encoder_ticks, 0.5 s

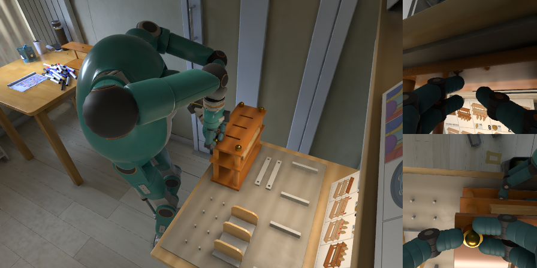R joints 126 92 -111 134 -71 74 168, 313 -270 189, 0 2 -100, 33 94 2, 10, tips 0 -14 129, 12 11 130, -12 15 131. L joints 74 20 -84 114 -164 61 160, 359 -185 43, 47 -64 -61, 80 59 0, 12, tips 0 15 145, 12 -14 147, -12 -14 147. Torso joints 485. Base. Camera 323 -867 753, -6 75 -66, 100 4 -5
3481,3095,786,3568,1244,2896,3958,10,0,-14,129,12,11,130,-12,15,131,2887,2279,1089,3346,183,2746,3870,12,0,15,145,12,-14,147,-12,-14,147,485,0,0,2048

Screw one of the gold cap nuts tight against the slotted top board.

3461,3097,807,3565,1238,2900,3607,22,0,-20,129,12,20,130,-12,20,131,2886,2276,1085,3341,183,2745,3869,14,0,15,145,12,-16,148,-12,-14,147,485,0,0,2048
